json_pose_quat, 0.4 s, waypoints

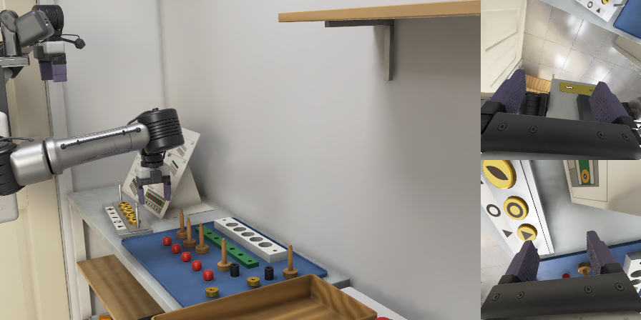R 520 -44 90, 0 0 -100, 97 -24 0, 70. L 309 140 468, 0 0 -100, 0 -100 0, 94. Base. Camera -292 -1592 596, 58 78 -22, 80 -60 -3
{"right": {"position": [0.520, -0.044, 0.090], "rotation": [0.001, -0.787, -0.616, 0.000], "gripper": 0.070}, "left": {"position": [0.309, 0.140, 0.468], "rotation": [0.000, 1.000, 0.000, 0.000], "gripper": 0.094}, "base": [0.000, 0.000, 0.000]}

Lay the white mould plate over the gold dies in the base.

{"right": {"position": [0.571, -0.181, 0.113], "rotation": [0.000, -0.775, -0.632, -0.001]}}
